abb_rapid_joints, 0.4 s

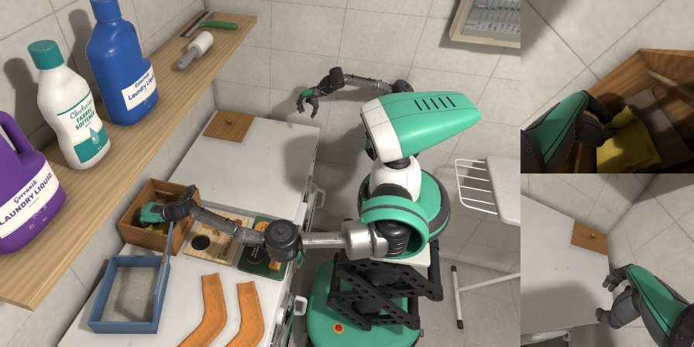R joints 115 98 -76 134 75 -94 59, 399 -379 195, 0 0 -100, 89 -46 0, 41, tips 15 19 124, 24 75 125, 6 75 126, -10 40 66, -21 39 60. L joints 93 22 -85 36 61 -31 28, 832 232 47, 34 -1 -94, -94 0 -34, 1, tips 13 -34 125, 24 -50 125, 7 -50 127, -10 -43 56, -22 -42 51. Torso joints 196. Base. Camera 243 861 1043, 20 -69 -70, -96 -28 0
T_ROB_R: MoveAbsJ [114.7,98.2,-75.9,134.4,75.1,-93.9,59.5], vmax, fine, tool0;
T_ROB_R: g_MoveTo 41.2;
T_ROB_R: Set_thumb [15.2,19.0,124.1];
T_ROB_R: Set_index [23.6,75.4,125.3];
T_ROB_R: Set_middle [6.0,75.0,125.7];
T_ROB_R: Set_ring [-9.8,40.4,66.0];
T_ROB_R: Set_little [-21.3,39.4,59.6];
T_ROB_L: MoveAbsJ [92.8,21.5,-84.7,35.9,61.1,-31.1,27.7], vmax, fine, tool0;
T_ROB_L: g_MoveTo 1.2;
T_ROB_L: Set_thumb [13.0,-33.9,124.7];
T_ROB_L: Set_index [23.6,-50.1,125.4];
T_ROB_L: Set_middle [6.9,-50.2,126.7];
T_ROB_L: Set_ring [-10.4,-43.0,55.9];
T_ROB_L: Set_little [-22.1,-41.9,50.8];
Set_torso [196.0];
Set_base [0.0,0.0,0.0];

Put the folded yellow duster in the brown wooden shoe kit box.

T_ROB_R: g_MoveTo 41.5;
T_ROB_R: Set_thumb [15.4,18.9,124.1];
T_ROB_R: Set_index [23.6,75.5,125.0];
T_ROB_R: Set_middle [6.0,75.2,125.8];
T_ROB_R: Set_little [-20.6,39.3,59.5];
T_ROB_L: g_MoveTo 30.4;
T_ROB_L: Set_thumb [15.6,-22.9,123.8];
T_ROB_L: Set_index [23.7,-70.1,124.6];
T_ROB_L: Set_middle [6.0,-70.2,124.4];
T_ROB_L: Set_ring [-10.4,-40.7,64.7];
T_ROB_L: Set_little [-21.3,-39.8,55.7];
